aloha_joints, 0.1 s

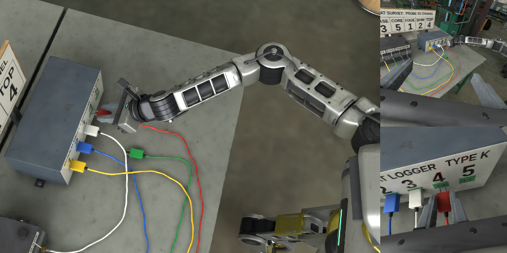R joints 77 36 -88 76 -140 48 59, 685 -210 60, 76 0 -65, 0 -100 0, 24. L joints 8 59 65 131 -56 93 1, 266 298 373, 63 -70 -33, -74 -67 1, 110. Torso joints 392. Camera 460 249 1108, -1 -42 -91, -97 -23 11
[0.145, 1.034, 1.142, 2.288, -0.971, 1.620, 0.019, 1.00, 1.342, 0.622, -1.532, 1.320, -2.441, 0.846, 1.021, 0.21, 0.392]

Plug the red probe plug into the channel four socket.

[0.145, 1.034, 1.142, 2.288, -0.970, 1.620, 0.019, 1.00, 1.343, 0.604, -1.531, 1.287, -2.432, 0.836, 1.006, 0.00, 0.392]
